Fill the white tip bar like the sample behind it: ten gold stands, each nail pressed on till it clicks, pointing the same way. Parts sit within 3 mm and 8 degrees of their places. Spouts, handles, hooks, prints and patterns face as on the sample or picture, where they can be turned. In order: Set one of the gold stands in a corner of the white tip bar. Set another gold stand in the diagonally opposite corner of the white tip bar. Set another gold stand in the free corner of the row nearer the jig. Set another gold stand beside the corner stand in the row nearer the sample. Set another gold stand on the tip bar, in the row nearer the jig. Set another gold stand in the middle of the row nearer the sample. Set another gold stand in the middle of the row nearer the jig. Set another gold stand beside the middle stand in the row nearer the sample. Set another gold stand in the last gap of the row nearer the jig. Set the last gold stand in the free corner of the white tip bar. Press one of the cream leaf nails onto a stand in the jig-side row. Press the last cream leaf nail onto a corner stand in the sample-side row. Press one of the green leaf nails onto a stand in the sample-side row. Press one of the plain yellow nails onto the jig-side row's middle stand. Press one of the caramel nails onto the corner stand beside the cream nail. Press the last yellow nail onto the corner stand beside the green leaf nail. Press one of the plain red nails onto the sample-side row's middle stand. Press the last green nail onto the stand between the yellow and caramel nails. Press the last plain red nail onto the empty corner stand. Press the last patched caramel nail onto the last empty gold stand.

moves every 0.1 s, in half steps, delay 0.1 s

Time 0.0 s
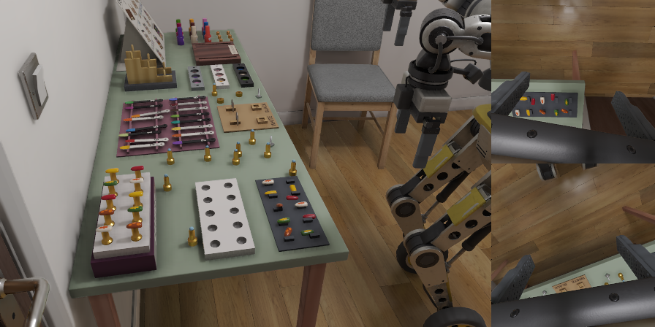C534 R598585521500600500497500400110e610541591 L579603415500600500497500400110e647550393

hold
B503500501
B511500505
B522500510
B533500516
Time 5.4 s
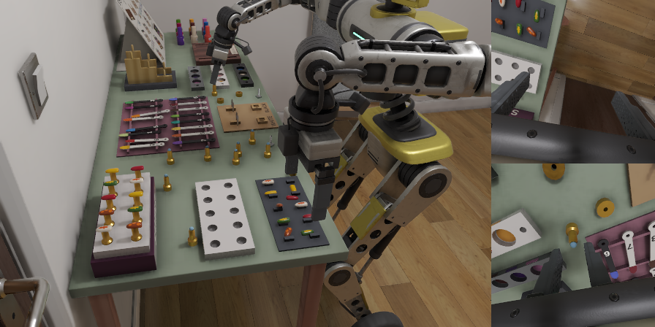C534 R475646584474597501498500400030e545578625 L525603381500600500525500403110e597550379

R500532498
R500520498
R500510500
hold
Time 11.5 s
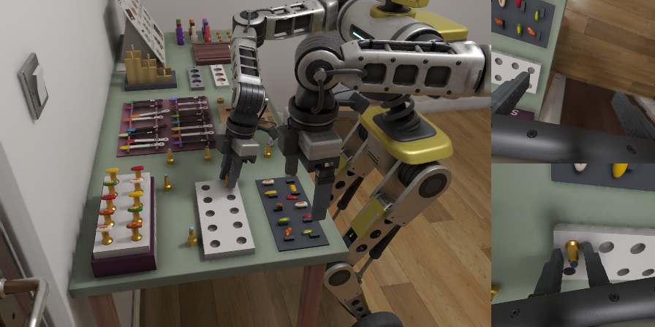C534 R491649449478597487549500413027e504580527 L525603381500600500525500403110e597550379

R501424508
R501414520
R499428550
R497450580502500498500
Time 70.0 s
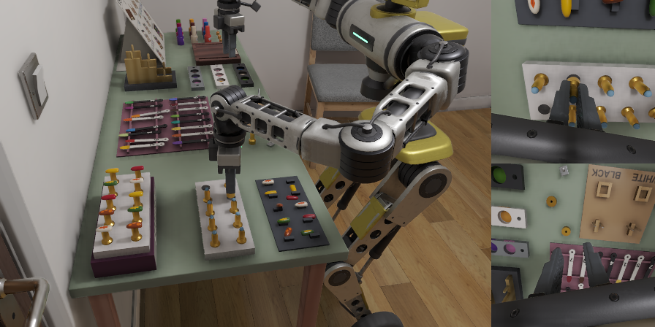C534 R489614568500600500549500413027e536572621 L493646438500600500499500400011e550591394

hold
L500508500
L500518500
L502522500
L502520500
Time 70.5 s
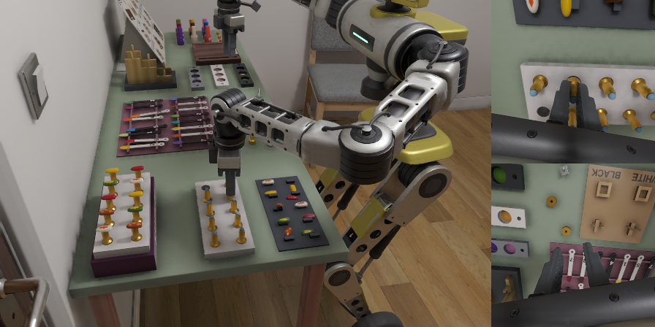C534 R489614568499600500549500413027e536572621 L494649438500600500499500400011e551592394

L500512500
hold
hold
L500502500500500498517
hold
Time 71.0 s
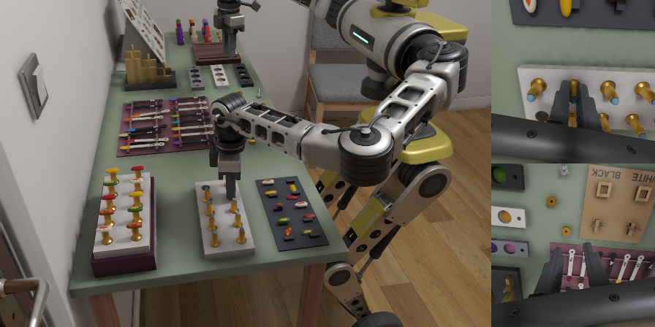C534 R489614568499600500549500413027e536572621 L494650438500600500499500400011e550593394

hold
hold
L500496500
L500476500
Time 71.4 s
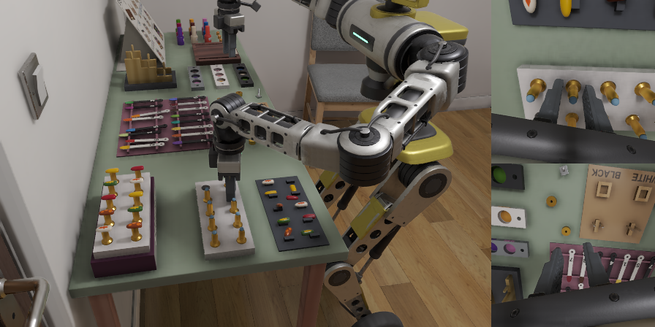C534 R489614568499600500549500413027e536572621 L494650438501600500499500400028e550593394

L500456500
L501444508
L503446519500500500503
L509464550
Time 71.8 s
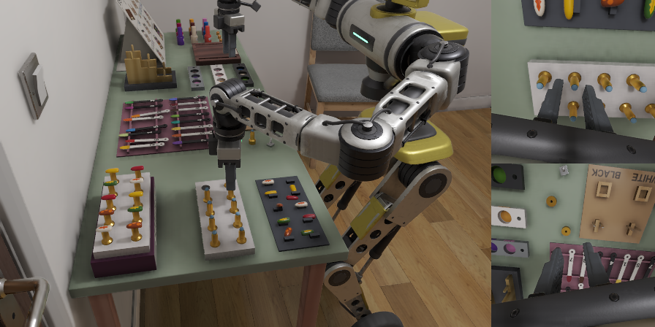C534 R489614568499600500549500413027e536572621 L494641439501600500499500400029e550590394

L517486581
L521498596
L520502600
L522502602e460502553
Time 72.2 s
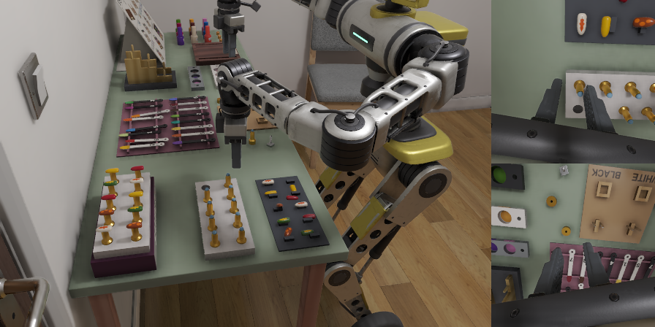C534 R489614568499600500549500413027e536572621 L497638456501600500499500400031e544589400

L522500602
L522500602
L522500602
L520500602500500502500
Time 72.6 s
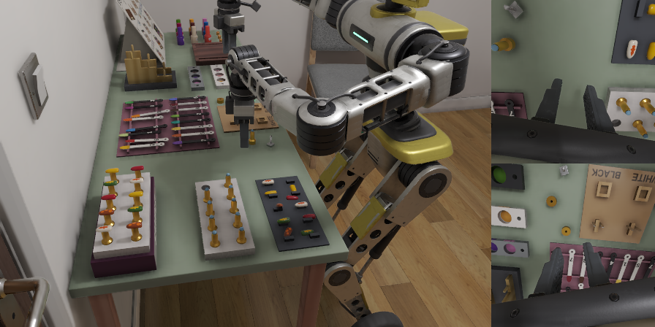C534 R489614568499600500549500413027e536572621 L502638478501600500499500400031e535590413

L520500600
L521504596
L518510587
L510522554
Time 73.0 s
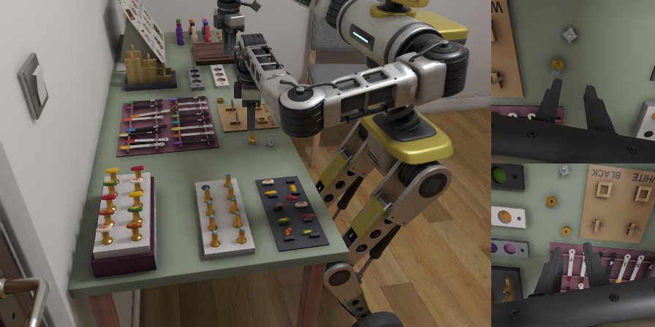C534 R489614568499600500549500413027e536572621 L506639502500600499499499400031e528592434

L505530521
L502524502
hold
hold
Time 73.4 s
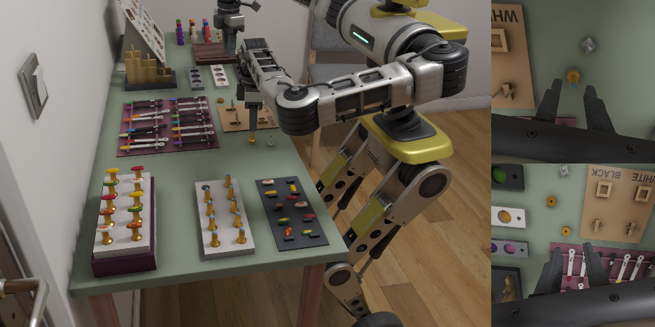C534 R489614568499600500549500413027e536572621 L507643504500600499499499400031e528594436

hold
L498518498e500500498
L498536498
L498540498
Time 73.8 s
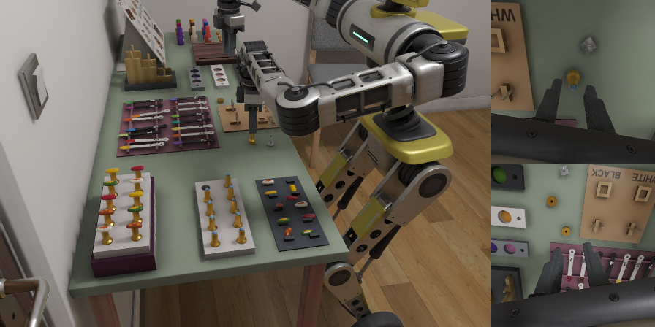C534 R489614568499600500549500413027e536572621 L507646504500600499499499400031e528594436

L500536500
L500522500
hold
hold
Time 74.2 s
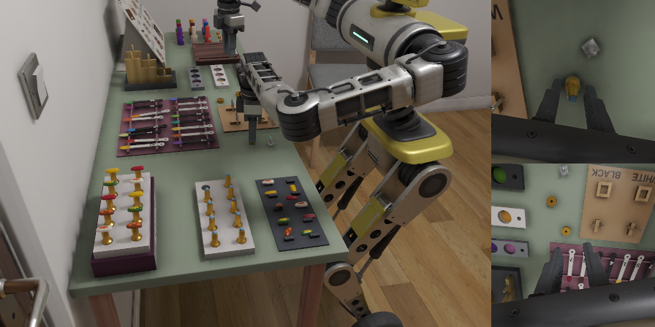C534 R489614568499600500549500413027e536572621 L507652504500600499499499400031e529597436

L500498500500500500470
hold
hold
L500500500
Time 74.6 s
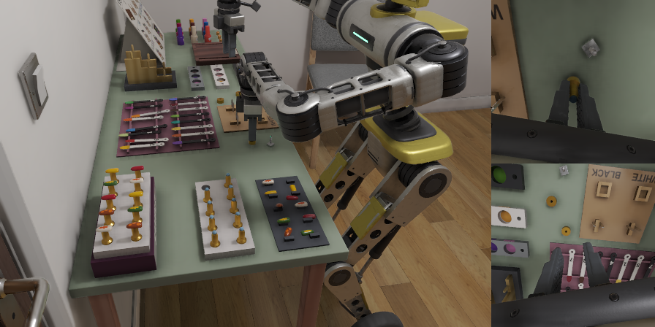C534 R489614568499600500549500413027e536572621 L507652504500600499499499400011e529597436

L498496498
L495476491
L489454480
L475454452
L461466422
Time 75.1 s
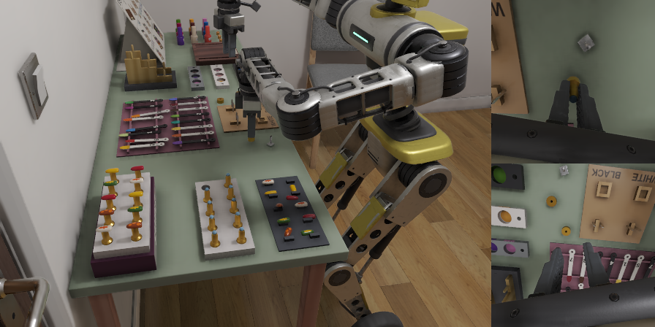C534 R489614568499600500549500413027e536572621 L506647502500600500499500400011e529595434

L453482406
L451494402
L449500402
L449500402
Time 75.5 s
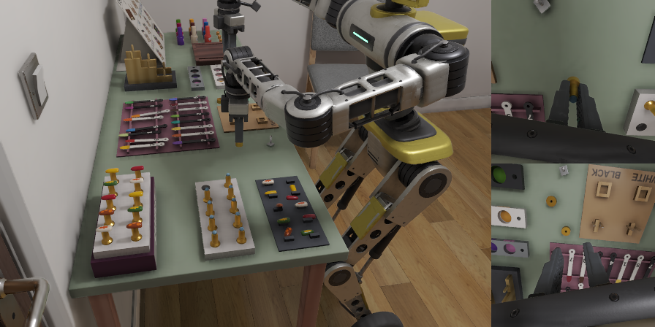C534 R489614568499600500549500413027e536572621 L496642483500600500499500400011e532592421

L449500402e518486456
L449500402e518488462
L451504404e517490468
L456508411
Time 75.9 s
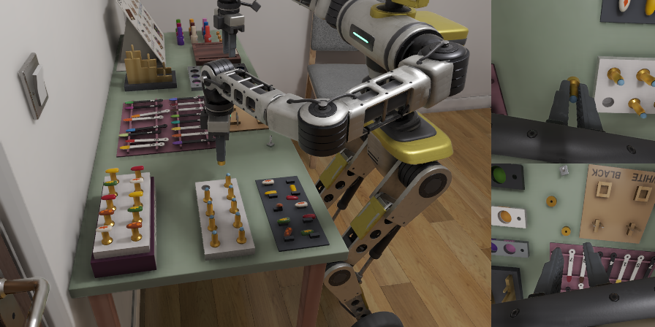C534 R489614568499600500549500413027e536572621 L485642462500600500499500400011e536590411

L465514434
L477520460
L491516480
hold
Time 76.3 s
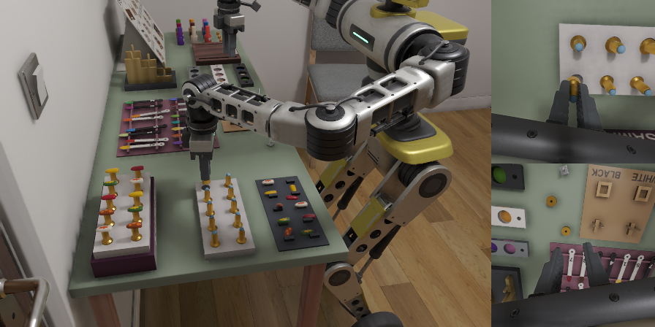C534 R489614568499600500549500413027e536572621 L478646447500600500499500400011e538590408

hold
hold
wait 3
L500498502
hold
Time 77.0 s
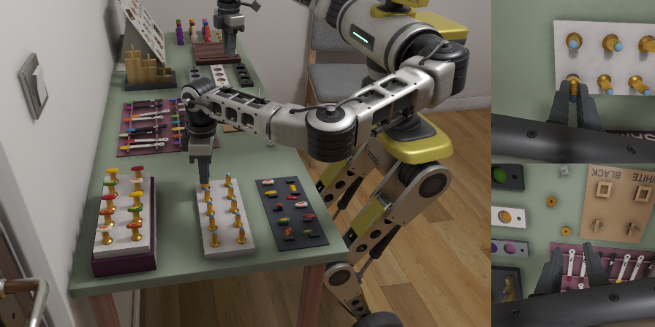C534 R489614568499600500549500413027e536572621 L478646447500600499499499400011e538590408

hold
hold
L500510500
L502520500
L502524500
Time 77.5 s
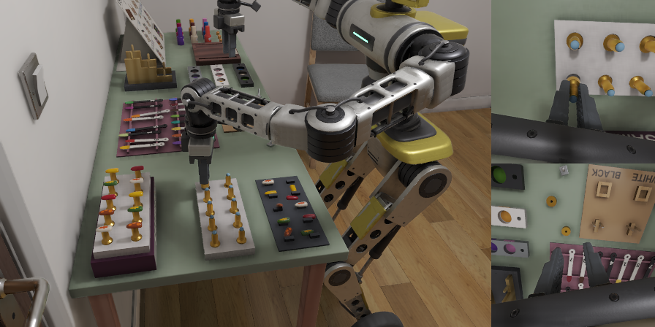C534 R489614568499600500549500413027e536572621 L478648447500600499499499400011e538591408

L500520500
L500512500
L500504500
hold
hold
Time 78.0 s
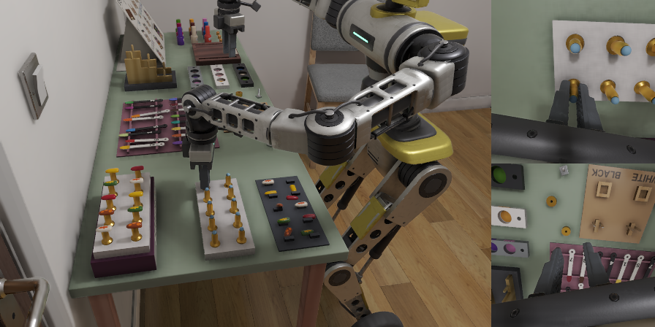C534 R489614568499600500549500413027e536572621 L478650447500600499499499400011e538592408

L500504500500500498516
hold
L500502500
hold
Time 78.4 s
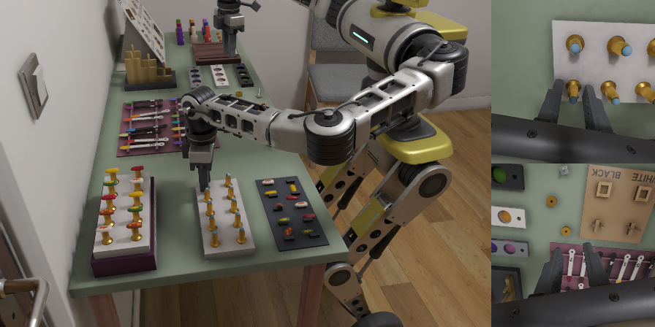C534 R489614568500600500549500413027e536572621 L478651447501600500499500400027e538592408

L500486500
L500464500
L512452502
L535458507500496500500
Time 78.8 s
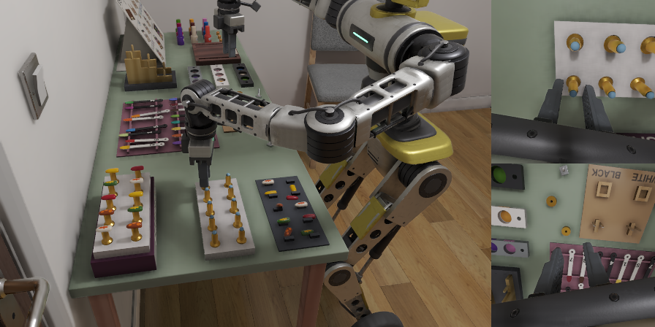C534 R489614568499600500549500413027e536572621 L478646447501600500499500400027e538591408

L563472511500492500500e526490461
L589488517500488500500e537500453
L602498519500484500500e541506453
L606502519500482500500e540510459
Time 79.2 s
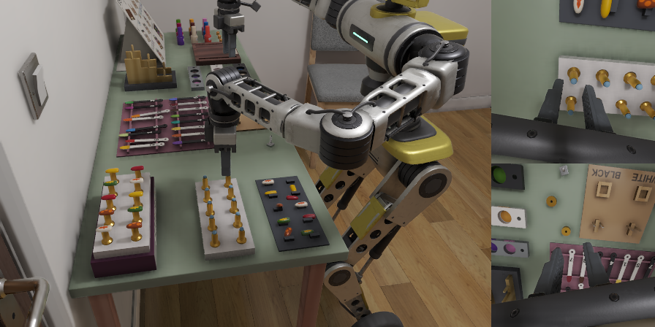C534 R489614568500600500549500413027e536572621 L493641450500600499505499400027e543589401

L602506519500482498500e535508467
L596514520500486498500
L571524514500492498500
L533536507
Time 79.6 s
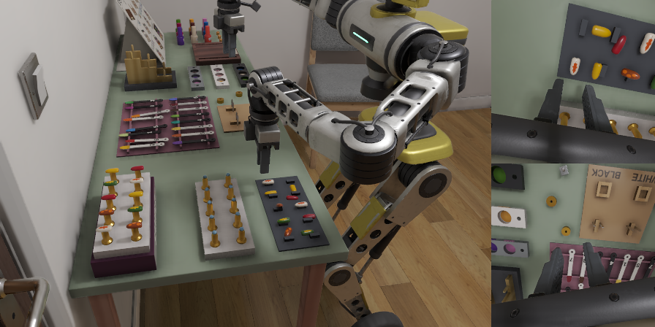C534 R489614568500600500549500413027e536572621 L514643454500600499517499401027e551591393

L508534501
L500518500
L500504500
hold
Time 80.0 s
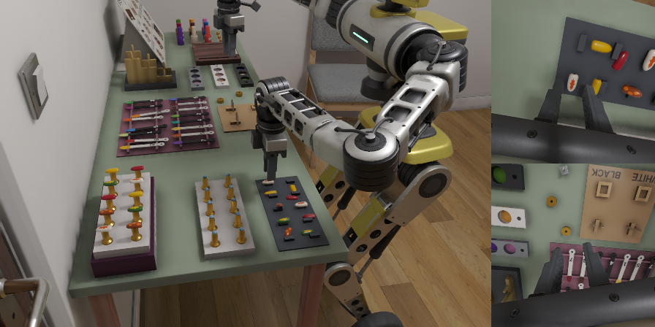C534 R489614568499600500549500413027e536572621 L517648454500600499517499401027e553594392

hold
L498512500
L498524500
L500528502
L500524500
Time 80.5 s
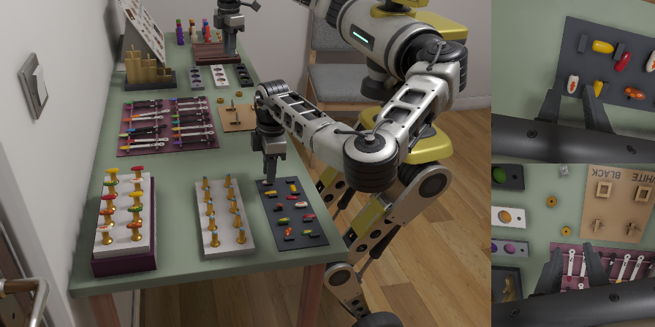C534 R489614568499600500549500413027e536572621 L516650454500600499517499402027e553595393

L500514500
L500506500
hold
hold
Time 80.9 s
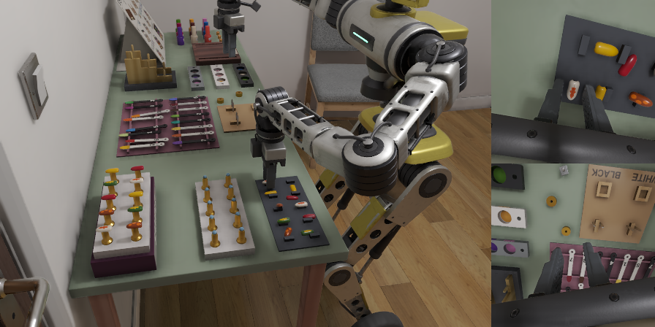C534 R489614568499600500549500413027e536572621 L516654454501600499517499401027e554597393

L500500500500498500473
hold
hold
hold
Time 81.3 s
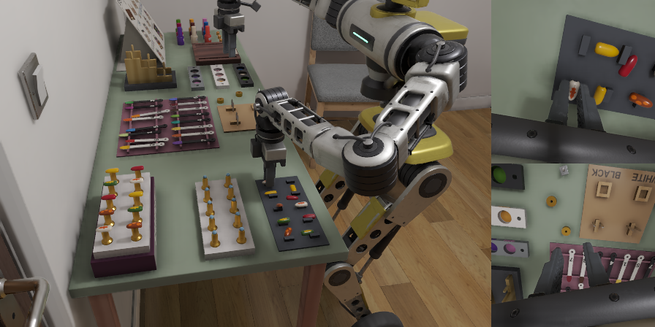C534 R489614568499600500549500413027e536572621 L516654454501600499518499402012e554597393

L500496500
L498478500
L494456497
L482440487
L465434473
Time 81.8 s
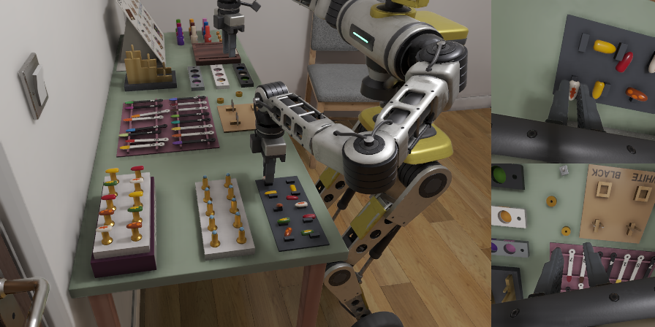C534 R489614568499600500549500413027e536572621 L516649454500600499518499402012e553595393

L445450460
L430474450
L429494447e494482501
L434506452
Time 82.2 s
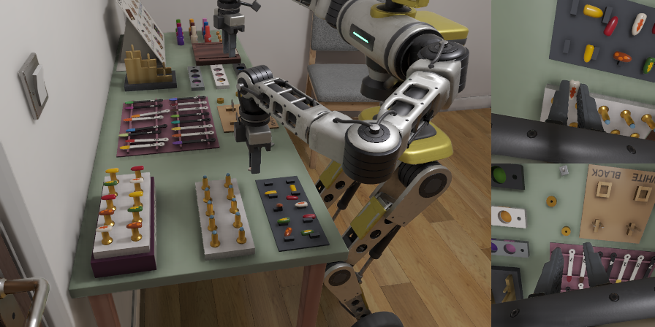C534 R489614568499600500549500413027e536572621 L505639446501600500518499402012e552589392

L452516467
L471520480
L487514490
hold
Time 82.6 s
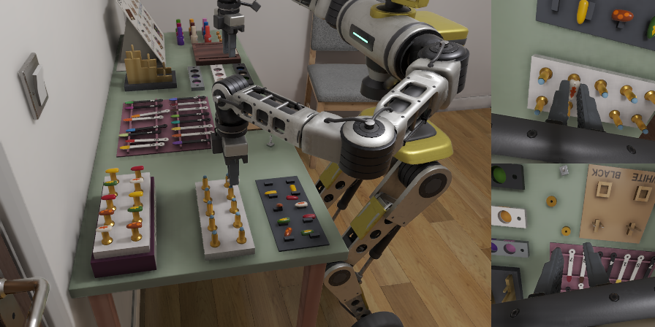C534 R489614568499600500549500413027e536572621 L494642438501600500518499402012e550589394

hold
hold
L500508500
L500518500
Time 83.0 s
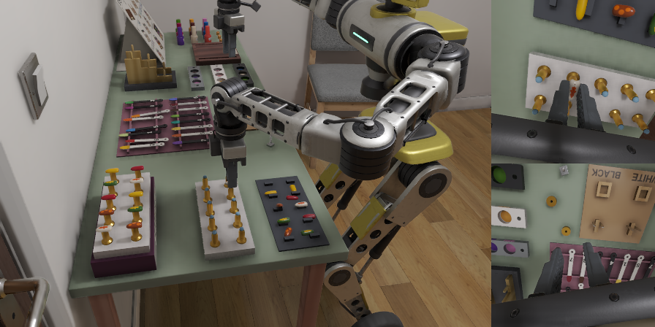C534 R489614568499600500549500413027e536572621 L494642438501600499518499402012e550589393

L500522500
L500522500
L502526500
L502532498
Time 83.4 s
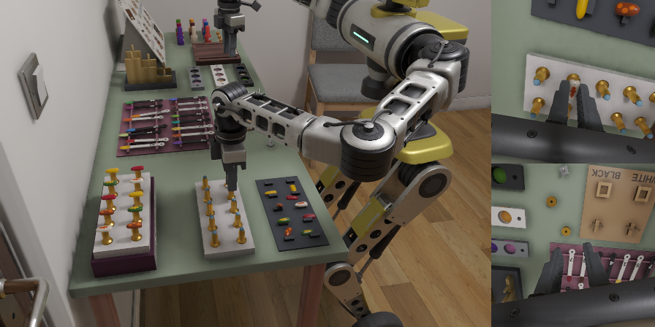C534 R490614568499600500549500413027e536572621 L494644438500600499518499402012e550590394

L502534498
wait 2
L502538498
L502542498
L504542499
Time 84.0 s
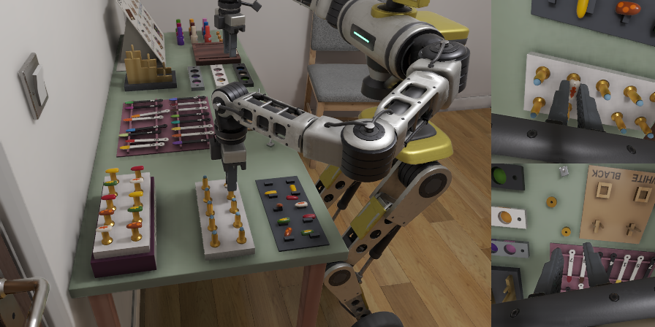C534 R490614568499600500549500413027e536572621 L494645438499600499518500402012e551590394

hold
L504542501
hold
L504538501
L504522501
L504506501501502496513
L504502501
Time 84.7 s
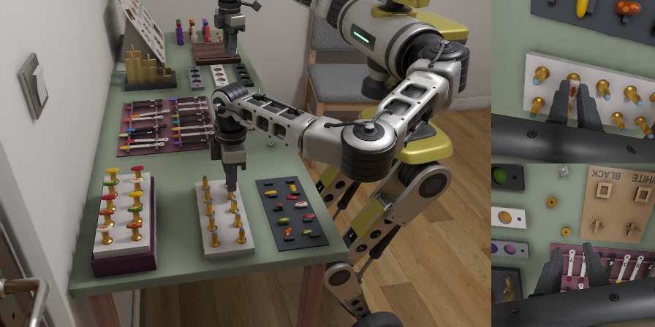C534 R490614568499600500549500413027e536572621 L494645438499600499518499402012e550591394

L502502500
hold
hold
hold
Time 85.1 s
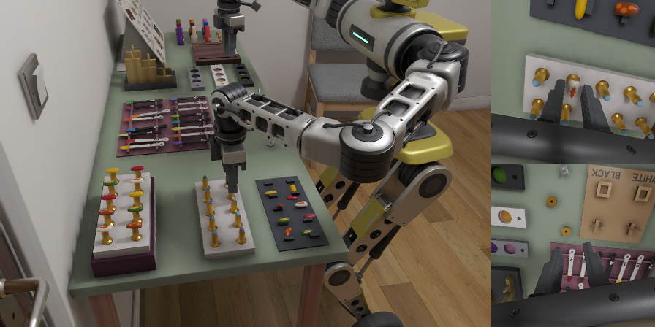C534 R489614568499600500549500413027e536572621 L494645438501600499517499401025e550591394

L502496500
L510484499
L523472497
L551476493
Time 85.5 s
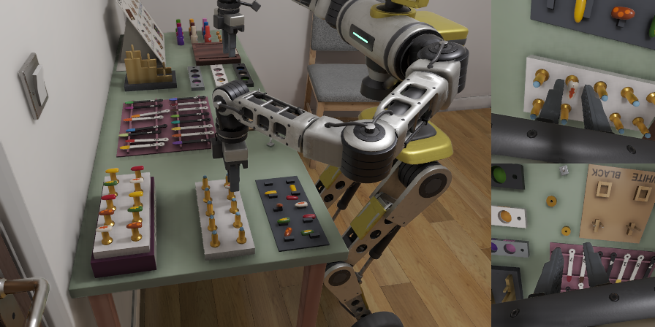C534 R489614568499600500549500413027e536572621 L496643438501600499517499402025e551590393

L578490491
L592498489
L595500487e567492457
L594500489500498500500e568486459
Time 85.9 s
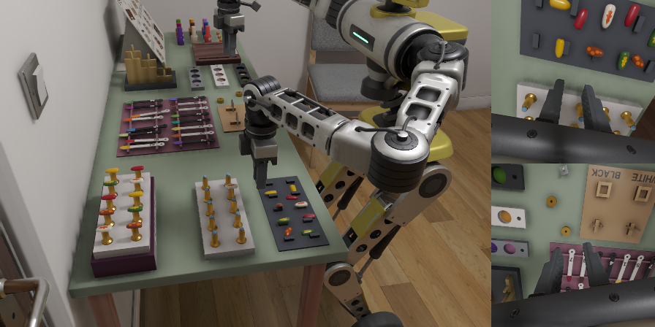C534 R489614568500600500549500413027e536572621 L512640436500600499517499402025e561589386

L594502489e570490465
L584514490
L568528492
L541536496
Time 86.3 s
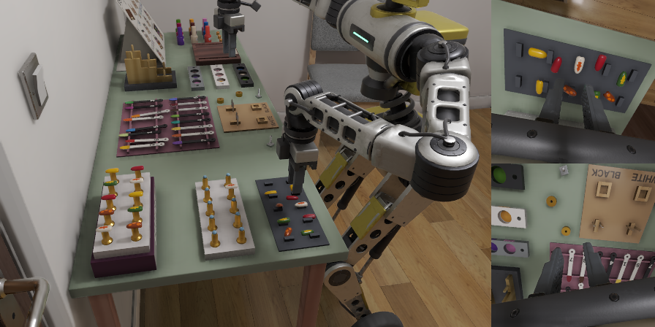C534 R489614568499600500549500413027e536572621 L533643433500600499518499402025e578588378

L514534498
L500522500
hold
L500502500
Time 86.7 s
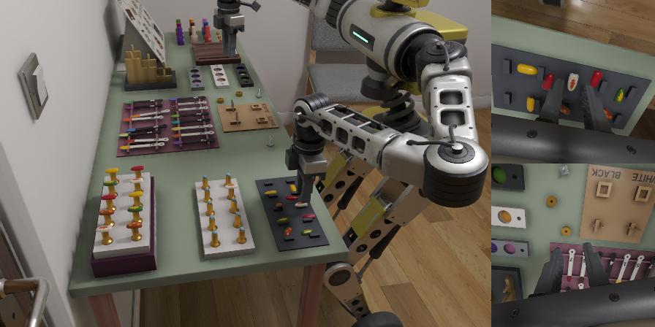C534 R489614568499600500549500413027e536572621 L535648433500600499518499402025e580589377

hold
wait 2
L498512500
L496524499
L496528499
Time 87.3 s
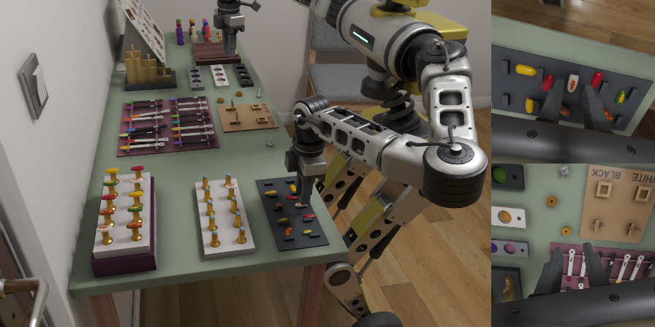C534 R489614568499600500549500413027e536572621 L534650433500600499518499402025e580590377

L498522500
L500514500
L498508500
hold
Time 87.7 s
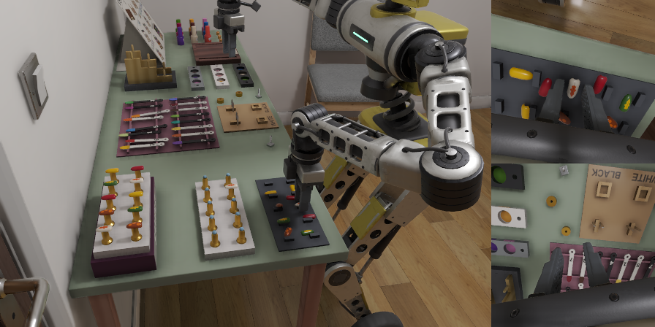C534 R489614568499600500549500413027e536572621 L534654433500600499518499402025e579592378

hold
L502498502500500500475
hold
L500500500
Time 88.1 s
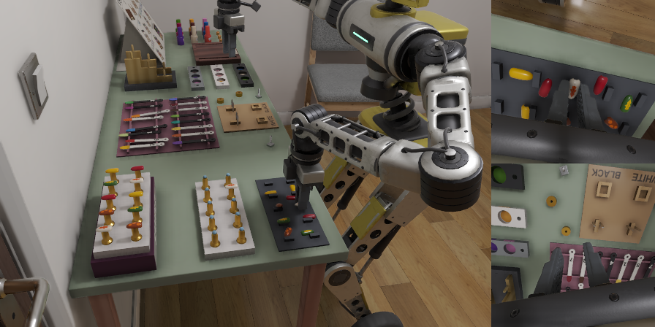C534 R489614568499600500549500413027e536572621 L534654433500600499518499402012e579592378

hold
L500496498
L496474497
L491450495
L472434482
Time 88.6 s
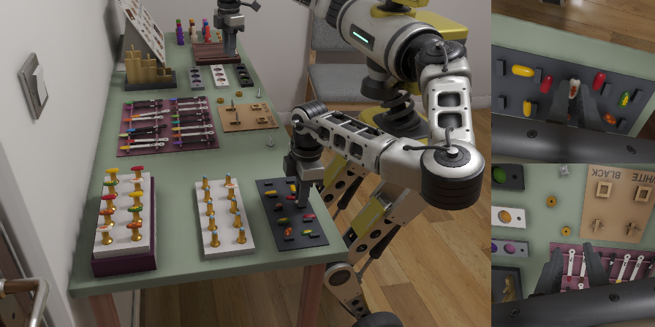C534 R489614568499600500549500413027e536572621 L533648433500600499518499402012e579590378

L450434467
L430454454
L417480446
L411496441
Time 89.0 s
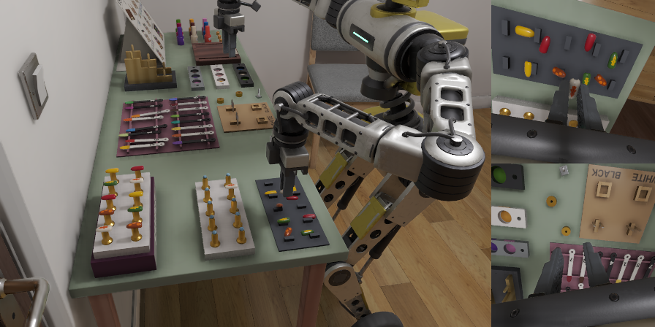C534 R489614568499600500549500413027e536572621 L519638423501600500518500402012e575586378

L410500439e464492513
L410502439
L410502439
L413504441
